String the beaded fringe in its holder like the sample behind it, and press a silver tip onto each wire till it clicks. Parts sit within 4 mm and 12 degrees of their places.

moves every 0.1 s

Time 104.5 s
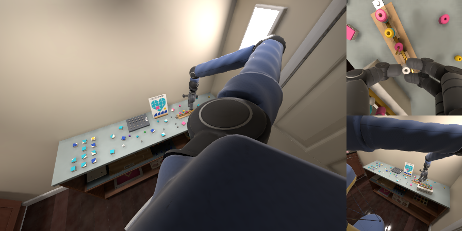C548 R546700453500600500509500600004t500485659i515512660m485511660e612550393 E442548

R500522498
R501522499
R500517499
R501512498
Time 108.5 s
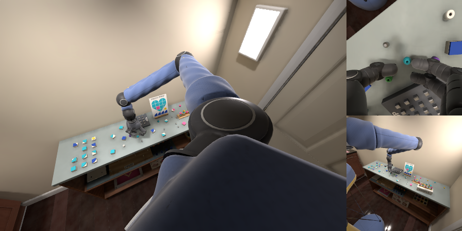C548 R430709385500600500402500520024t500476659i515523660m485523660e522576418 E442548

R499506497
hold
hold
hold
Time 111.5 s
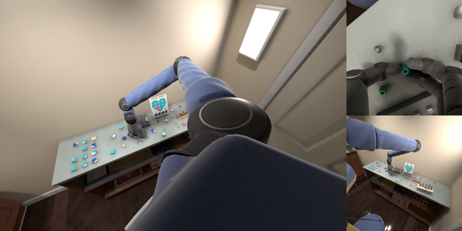C548 R430718385500600500402500520008t500483658i515514660m485513660e520581417 E442548

R507480502500502500500
R519476509500507500500i500497499m500498499
R532477517500512500500e537484504
R542482523500515500500e546485502
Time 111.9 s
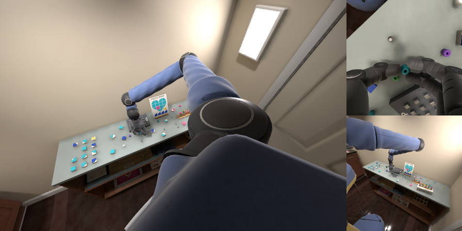C548 R438709390500600500404500529008t500483659i515513660m485513660e531575418 E442548

R548487527500518500500e553486500
R550491528500519499500
R548491527500519499500
R548490527500518500500
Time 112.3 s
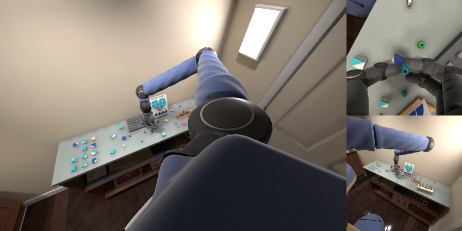C548 R456705400500600500414500552008t500483659i515513660m485513660e554569417 E442548

R549489528500518500500
R549489528500518500500
R548490527500519500500
R549490527500519499500
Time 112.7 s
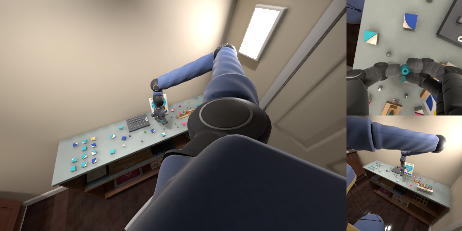C548 R480701414499600500435500576008t500483659i515513660m485513660e576563412 E442548

R549490528500518499500
R549490528501518500500
R549490527501519500500
R549490527500519500500
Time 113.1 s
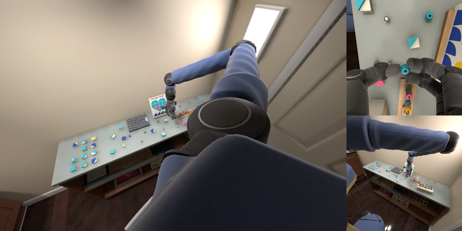C548 R502697427500600500459500591008t500483659i515513660m485513660e594557404 E442548

R548489528500518500500
R549489527501518499500
R549490527501519499500
R548492527500518500500
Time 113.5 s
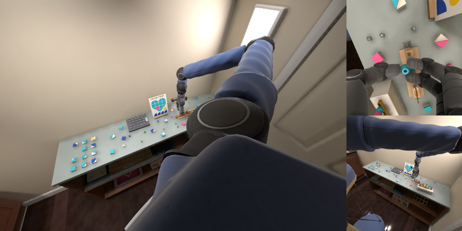C548 R523693439500600500487500599008t500483659i515513660m485513660e607551396 E442548

R549493528500518500500
R547499527501518500500
R544505525501517500500
R537510520501514499500
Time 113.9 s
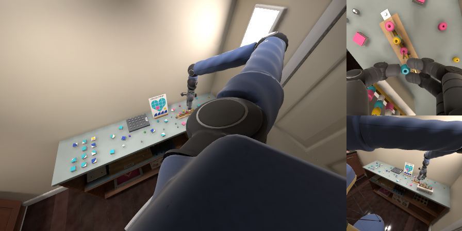C548 R544693452500600500514500599008t500483659i515513660m485513660e613547391 E442548

R528513515501510500500
R519513509500507500500
R511509505500505500500
R504503501501502500500e501511501
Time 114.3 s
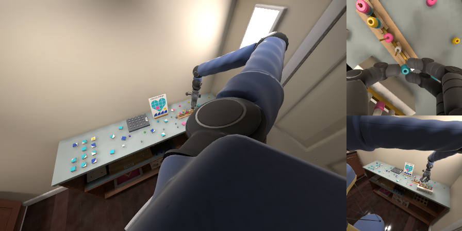C548 R553699457500600499526501597008t500483659i515513660m485513660e613547392 E442548

hold
hold
hold
R500505498
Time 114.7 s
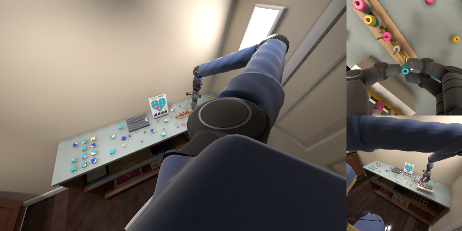C548 R553699457500600500526500597008t500483659i515513660m485513660e614549391 E442548

R499512499
R499518499
R500520498
R500517498
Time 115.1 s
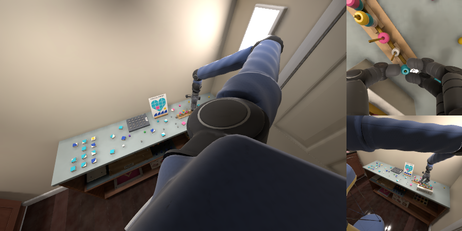C548 R553707457500600500526500597008t500483659i515513660m485513660e611551393 E442548

R500513498
R500506498
hold
hold
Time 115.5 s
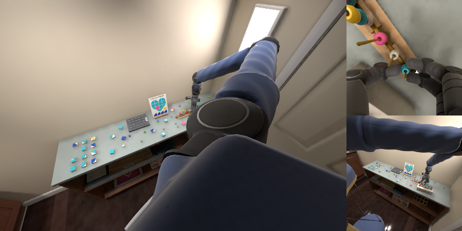C548 R553711457500600500526500597008t500483659i515513660m485513660e609552395 E442548

hold
hold
R500498499i500499500
R500497499t500499500i500499500m500499500
Rt500498500i500502500m500502500
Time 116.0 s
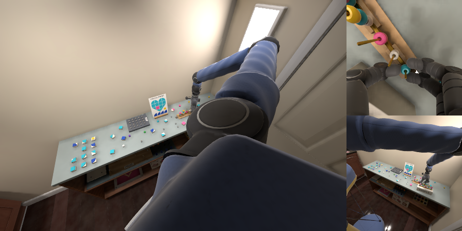C548 R553711457500600500526500597008t500483659i515514660m485513660e609552395 E442548

R500496498t500497500i500503500m500503500
R500490498t500496500i500504500m500505500
R499481499t500493500i500508500m500509500
R496470501t500495500i500507500
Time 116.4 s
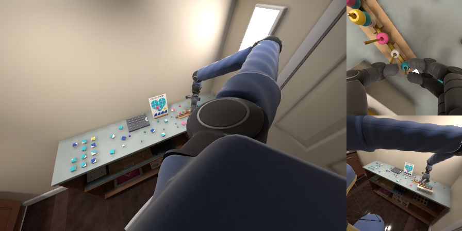C549 R553707457500600500526500597018t500478659i515518660m485518660e611550393 E442548

R490462504
R476465510501500501500
R463476516
R455494519501500501500
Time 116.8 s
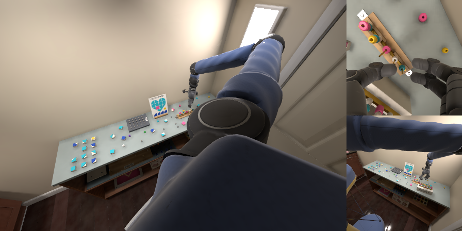C548 R543693462498600501526499597026t500475659i515523660m485523660e610550394 E442548

R454510520501500501500
R459520519501500501500
R464523516501500502500
R474523510e469512516
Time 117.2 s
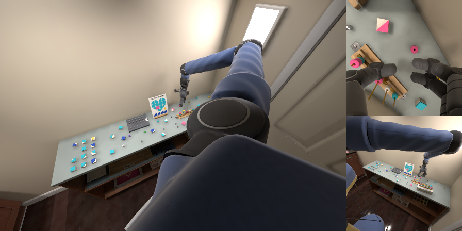C549 R526701470497600502526499597026t500475659i515523660m485524660e595557403 E442548

R482521506502500501500e473510513
R489515504
R495511501
R498505500
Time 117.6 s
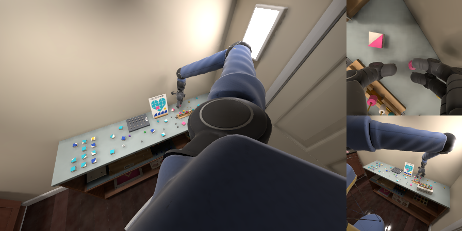C549 R519710473496600503526498597026t500475659i515523660m485524660e587560407 E442548

hold
hold
R501498498
hold
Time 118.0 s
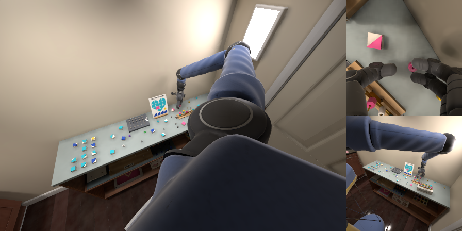C549 R519710473496600503526498597026t500475659i515523660m485524660e587560407 E442548

hold
R504500504503503504500
R508502509506506508500
R509508508505505507500
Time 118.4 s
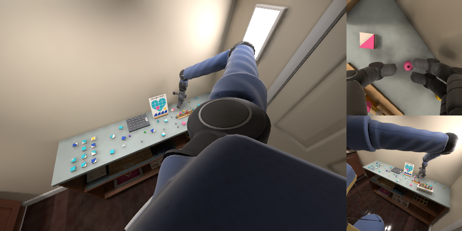C549 R522712476490599508531495595026t500475659i515523660m485524660e591559405 E442548

R505513504503502504500
R501513501502501502500
R500509499
R500504498
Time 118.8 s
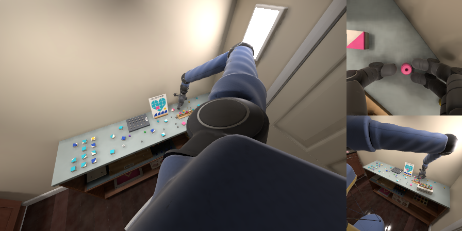C549 R522717477487599510533494594026t500475659i515523660m485523660e591561405 E442548

hold
hold
Rt500506500i500495500m500495500
hold
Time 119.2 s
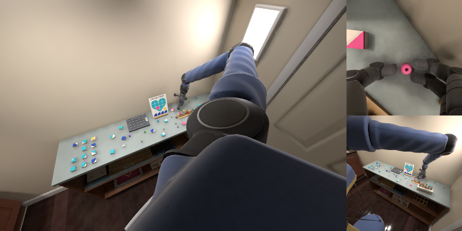C548 R522717477487599511533494594021t500478659i515521660m485521660e590561405 E442548

Ri500495500
Rt500503500i500495500m500496501
Rt500502500i500495500m500496501
Rt500498500i500499500m500496501
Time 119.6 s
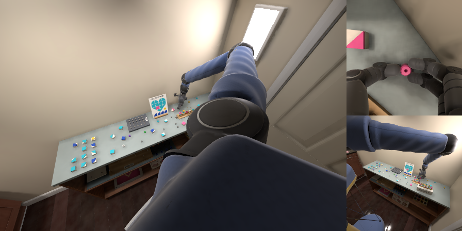C548 R522717477487599511533494594012t500481659i515516661m485517660e591561405 E442548

Rm500496500
Rm500495500
hold
Rt500501500i500499499m500501501
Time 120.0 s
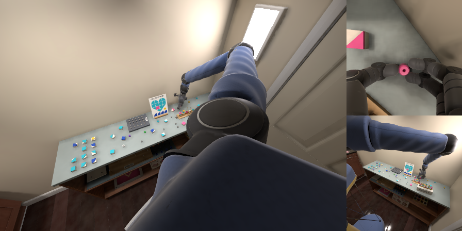C548 R522717477487599511533494594014t500479658i515516661m485513659e590561405 E442548

Rt500503499i500497499m500501500
Rt500504499i500497499
Rm500499500
hold
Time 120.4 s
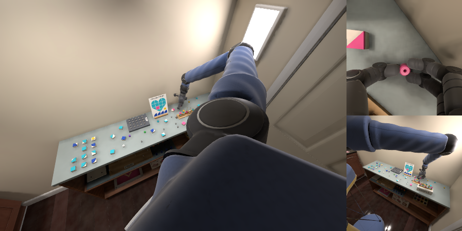C548 R522718477487599511533494594011t500481658i515514660m485514659e590561405 E442548

hold
R501490498
R504480496500499500500m500498500
R513470492500497500500i500498499m500497499
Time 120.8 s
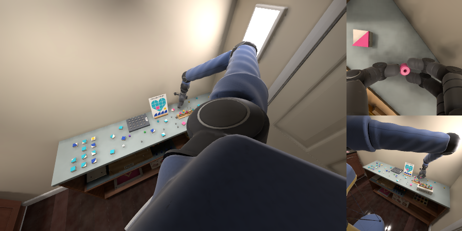C549 R523712476487599511531494595011t500481658i515514660m485514660e593559404 E442548

R522465485499495499500
R531464480499494499500
R537468476499492499500
R540476475498491499500
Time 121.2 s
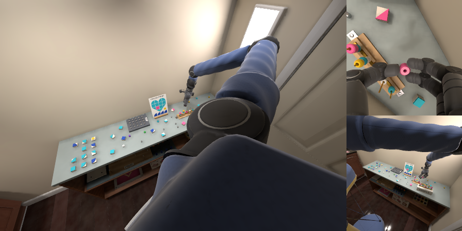C548 R537698467488599509521494598010t500481658i515514659m485513660e609551395 E442548

R540485474498492498500
R535495478498493498500e519494486
R527502482499494499500i500499500
R518505487499495499500
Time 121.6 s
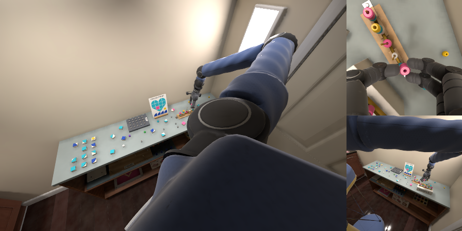C548 R551697459489599506511495599010t500481658i515514660m485513660e619547387 E442548

R513505492499497499500
R506503495
Rt500502500
hold
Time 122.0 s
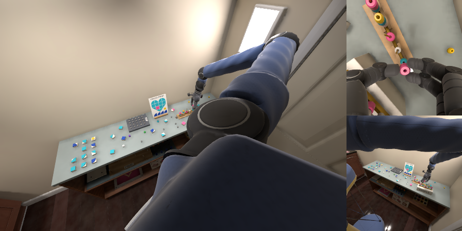C548 R553699457490599505509496600010t500481659i515514660m485513660e620546386 E442548

hold
R501503499
R501508499
R501513499
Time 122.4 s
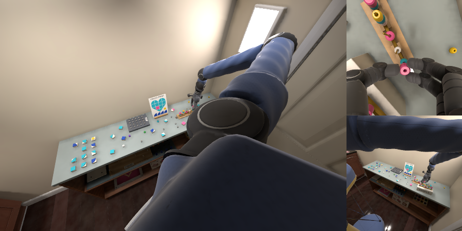C548 R553702457490599505509496600010t500481659i515514660m485513660e619546387 E442548

R500515499
R500513499
R500509499
R501504498
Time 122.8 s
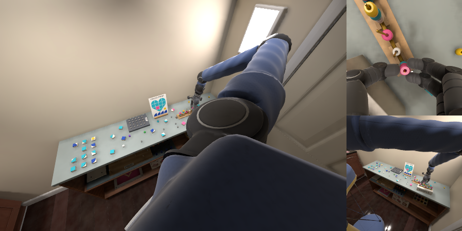C548 R553708457490599505509496600010t500481659i515514660m485513660e616548389 E442548

hold
hold
hold
R500497499t500501499i500499500m500498499
Rt500501500m500499500
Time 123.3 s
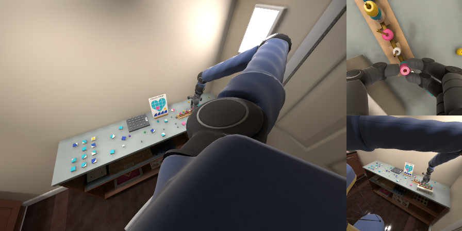C548 R553708457490599505509496599010t500481659i515514660m485513660e616548390 E442548

R500497499t500499500i500501500m500501500
R500496498t500498500i500502500m500502500
R498488497500499500500t500496500i500504500m500504500
R494480495500498500500t500495500i500505500m500505500
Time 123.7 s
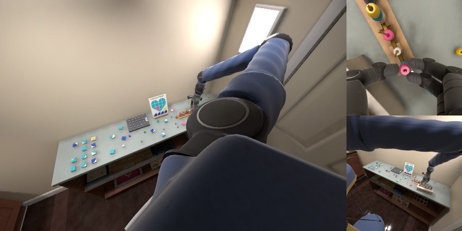C548 R553705457490599505509496600014t500479659i515516660m485515660e617547389 E442548

R483473487500496500500t500498500i500505500
R470469479500494499500m500504500
R460472473500491499500t500501500
R454481470499490499500e491507508
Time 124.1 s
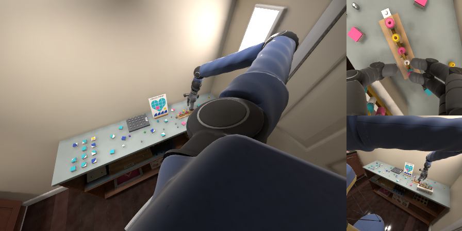C548 R541694450490599505499495600021t500477659i515521660m485520660e619545387 E442548

R451491468499489499500e484511513
R451498468499488499500e478511517
R450503466499488499500
R451504466499489499500
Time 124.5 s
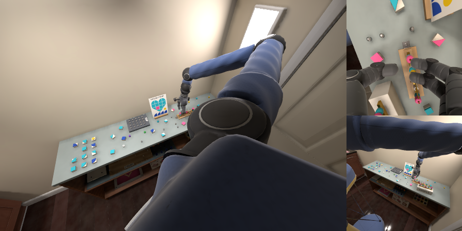C548 R520693436491600502482496598021t500477659i515521660m485521660e611550393 E442548

R450504466499489499500
R450504466500489499500
R450505466500488499500
R451505466500488499500
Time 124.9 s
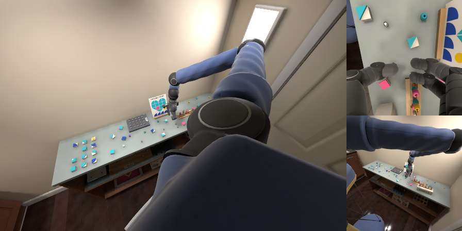C548 R500695424493600501468497595021t500477659i515521660m485521660e596556403 E442548

R450504466500488499500
R450504466500489499500
R452504467500489499500e452516517
R451504466500489499500e449515516
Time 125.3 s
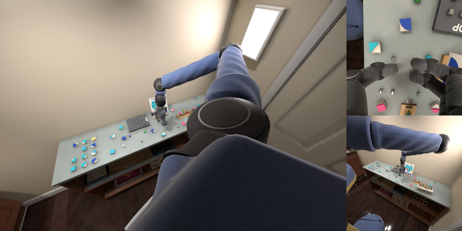C548 R476698408495600499449498586021t500477659i515521660m485521660e577563411 E442548

R450504467500488499500e447516514
R451505466500488499500e445515512
R451504467500489499500
R450504467500489499500
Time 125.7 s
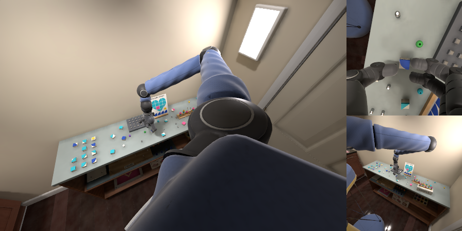C548 R457700395496600499436499577021t500477659i515521660m485521660e553570417 E442548

R451504466501489499500
R451504466501488499500
R451504466500488499500e440512498
R450505466500489500500e440510495
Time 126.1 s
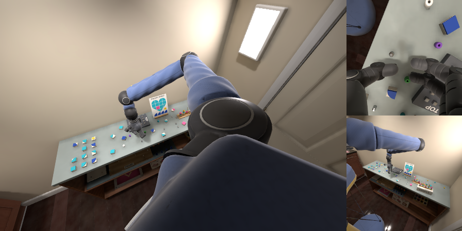C548 R432703380499600499422500563021t500477659i515521660m485521660e525576418 E442548

R452504467501489500500
R455504469501489499500
R462506473501491500500
R470508478501493500500
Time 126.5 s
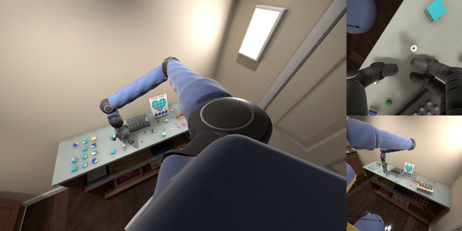C548 R413706367500600499413500550021t500477659i515521660m485521660e502582414 E442548

R480509485501495500500e475508492
R488508492e485504495
R496504496500499501500
hold
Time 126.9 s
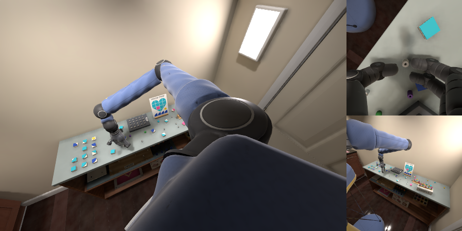C548 R406710363500600500411500546021t500477659i515521660m485521660e494584412 E442548

R501499499
hold
hold
hold
R501507499
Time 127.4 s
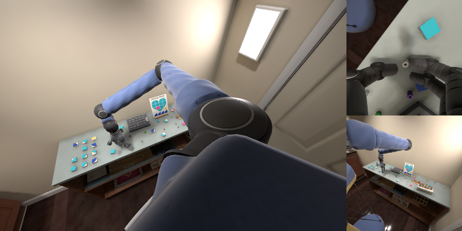C548 R406710363500600500411500546021t500477659i515521660m485521660e494584412 E442548

R501515499
R501516499
R502513498
R501506498
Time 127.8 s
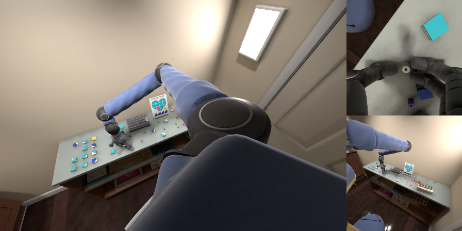C548 R406716363500600500411500546021t500477659i515521660m485521660e493588411 E442548

R500500499
hold
hold
Rt500505500i500496500m500495500
Rt500506500i500495500
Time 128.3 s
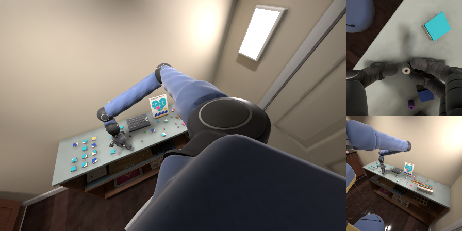C548 R406718363500600500411500546020t500478659i515520660m485520660e493588411 E442548

Ri500495500m500495500
Rt500504500i500495500m500495500
Rt500503500i500495500m500495500
Rt500503500i500495500m500495500
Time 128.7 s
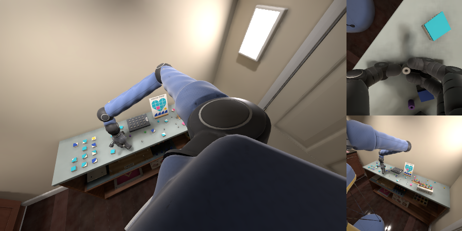C548 R406718363500600500411500546007t500484659i515514660m485514660e494588411 E442548

Rt500504500i500495500m500495500
Rt500499499i500499499m500494499
Rt500501498i500499499m500499499
Ri500499499
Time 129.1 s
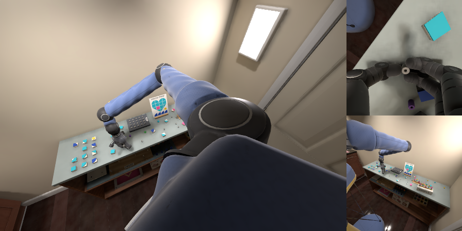C548 R406718363500600500411500546004t500484659i515512660m485510661e494588411 E442548

Rt500503498i500498499m500500499
Rt500503499
hold
hold
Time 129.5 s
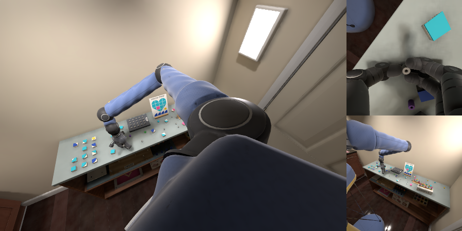C548 R406718363500600500411500546003t500485658i515511660m485511660e494588411 E442548

R503489500
R509479504500502500500
R522476513500504500500e526484511
R536479522500506499500e540482514
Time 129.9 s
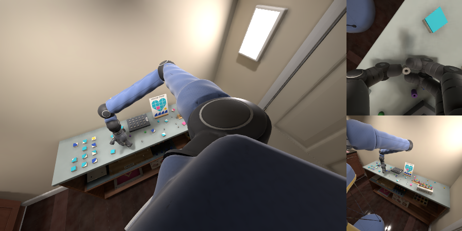C548 R411711366499600500412499548003t500486658i515512660m485511660e500584414 E442548

R546484529500508499500e552487513
R549489531500509500500e558488511
R551491533500510500500e561486509
R550490533500510500500e560485506
